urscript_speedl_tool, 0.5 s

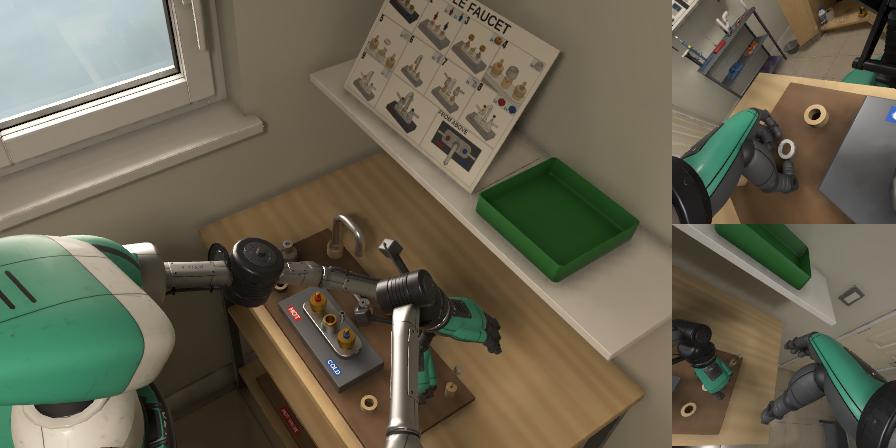R 200 909 597, 0 100 0, 95 0 31, 96, tips 15 -12 123, 21 106 124, 4 106 125, -13 107 122, -28 104 102. L 156 1226 673, -2 100 1, -4 -1 100, 25, tips 16 -19 106, 17 -74 108, 6 -44 74, -10 -40 66, -21 -39 59. Base. Camera 1237, 1 73 69, 100 -2 0

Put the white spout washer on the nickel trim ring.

speedl(in_tool([0.000, 0.000, 0.000, 0.00, 0.00, 0.00]), a=5) # right
rq_move(0) # right
set_thumb([0.000, 0.000, 0.000]) # right
set_index([0.000, 0.000, 0.000]) # right
set_middle([0.000, 0.000, 0.000]) # right
set_ring([0.000, 0.000, 0.000]) # right
set_little([0.000, 0.000, 0.000]) # right
speedl(in_tool([0.001, 0.000, 0.003, 0.00, 0.00, 0.00]), a=5) # left
rq_move(189) # left
set_thumb([0.000, 0.000, 0.000]) # left
set_index([-0.002, 0.000, 0.000]) # left
set_middle([0.000, 0.000, 0.000]) # left
set_ring([0.000, 0.000, 0.000]) # left
set_little([0.000, 0.000, 0.000]) # left
set_base([0.000, 0.000, 0.000])
